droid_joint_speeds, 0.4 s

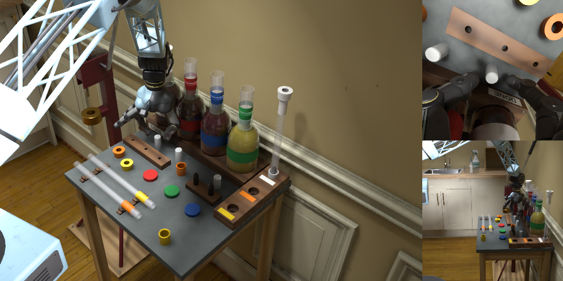R joints 4 59 20 89 -26 36 -72, 783 130 60, -1 4 -100, -17 98 4, 42, tips 0 -34 176, 30 124 157, 0 31 179, -30 124 157. Torso joints 556. Camera -108 -548 935, 68 37 -63, 49 -87 1

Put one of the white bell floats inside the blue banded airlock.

[-0.01, 0.03, -0.01, -0.01, -0.01, -0.02, 0.01, 0.83, 0.000, 0.013, -0.003, 0.000, -0.002, 0.000, 0.000, -0.022, -0.006, 0.000, -0.002, 0.002, 0.000]
